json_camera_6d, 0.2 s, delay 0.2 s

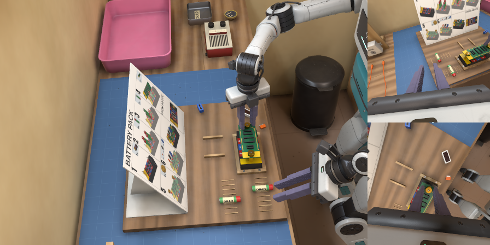R 209 2 1515, 9 66 75, 94 -31 15, 28. L 258 186 1241, -66 37 65, 20 -75 64, 30. Base. Camera 1266, -9 -66 -75
{"right": {"position": [0.209, 0.002, 1.515], "rotation": [-0.330, -0.689, 0.646, 0.940, -0.305, 0.155], "gripper": 0.028}, "left": {"position": [0.258, 0.186, 1.241], "rotation": [-0.720, -0.550, -0.422, 0.198, -0.746, 0.636], "gripper": 0.030}, "base": [0.000, 0.000, 0.000]}

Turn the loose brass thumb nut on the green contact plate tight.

{"right": {"position": [0.209, 0.002, 1.515], "rotation": [-0.955, -0.158, 0.252, 0.284, -0.736, 0.614], "gripper": 0.028}, "left": {"position": [0.258, 0.186, 1.241], "rotation": [-0.721, -0.550, -0.422, 0.198, -0.746, 0.636], "gripper": 0.030}, "base": [0.000, 0.000, 0.000]}
